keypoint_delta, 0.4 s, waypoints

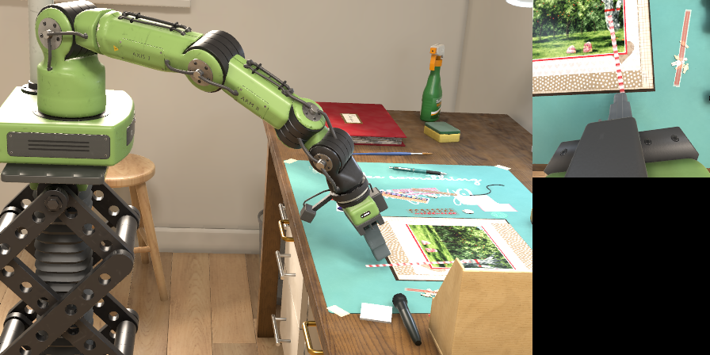R 248 658 1490, 49 87 10, 20 0 -98, 0. Camera 1437, 2 33 94, 100 -6 0

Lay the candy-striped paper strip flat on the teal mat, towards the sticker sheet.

R496508497503498500502498500
